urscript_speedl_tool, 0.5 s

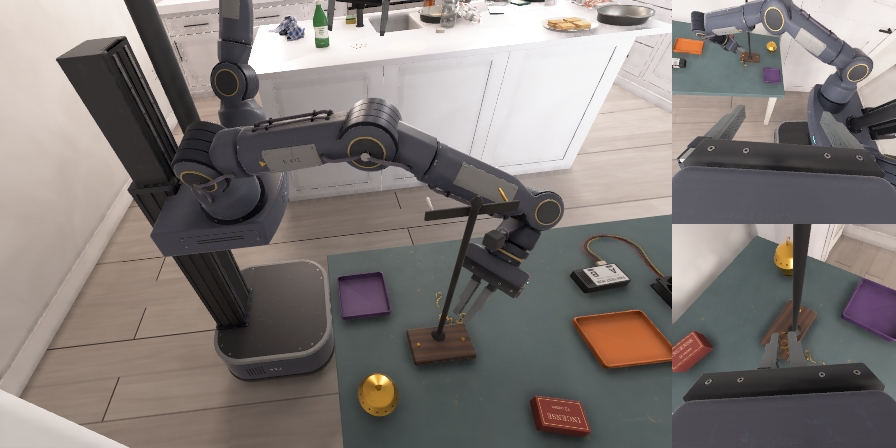R 197 560 321, -52 72 -46, -66 1 75, 11. L 32 196 853, -15 64 -75, -99 -16 6, 110. Camera 1442, -6 69 72, 100 8 0

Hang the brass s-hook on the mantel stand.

speedl(in_tool([0.058, 0.066, -0.139, 0.63, 0.66, -0.08]), a=5) # right
rq_move(235) # right
speedl(in_tool([-0.001, 0.000, -0.001, 0.00, 0.00, 0.00]), a=5) # left
rq_move(0) # left
